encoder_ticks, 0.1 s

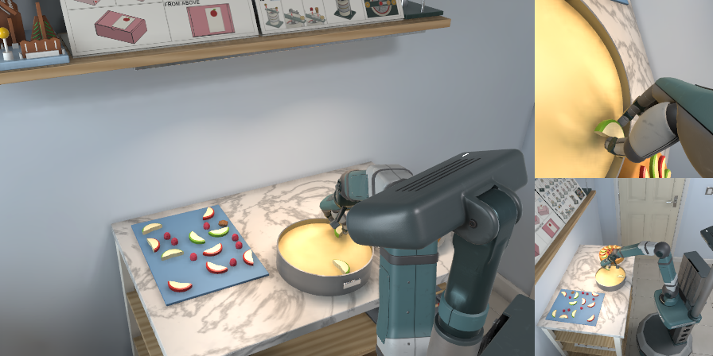R joints 41 11 109 20 -39, 467 -368 68, -14 -39 -91, 98 -19 -7, 11, tips 17 28 124, 15 66 125, 7 44 68. Torso joints 470. Base. Camera -200 635 894, 59 -63 -50, -72 -69 1
2516,2175,3291,2274,1602,11,17,28,124,15,66,125,7,44,68,470,0,0,2048

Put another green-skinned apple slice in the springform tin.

2517,2178,3300,2257,1603,8,16,30,124,15,64,125,7,44,68,470,0,0,2048
